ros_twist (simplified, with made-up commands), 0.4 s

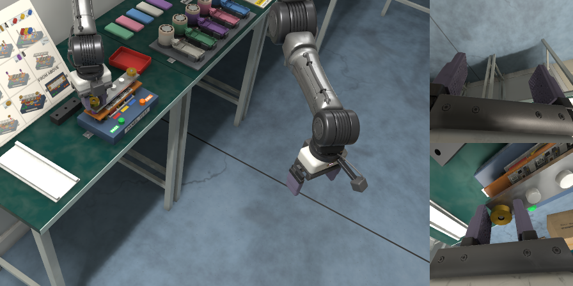R -11 -234 112, 0 1 -100, -12 99 1, 36. L 512 105 212, 0 0 -100, 0 -100 0, 94. Base. Camera 906 -474 1022, -53 39 -75, 48 87 12

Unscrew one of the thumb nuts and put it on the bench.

right_twist: {linear: {x: -0.001, y: -0.001, z: 0.000}, angular: {x: 0.00, y: 0.02, z: -0.12}}
right_gripper: {position: 0.016}
left_twist: {linear: {x: 0.000, y: 0.000, z: 0.000}, angular: {x: 0.00, y: 0.00, z: 0.00}}
left_gripper: {position: 0.094}
cmd_vel: {linear: {x: 0.000, y: 0.000}, angular: {z: 0.000}}
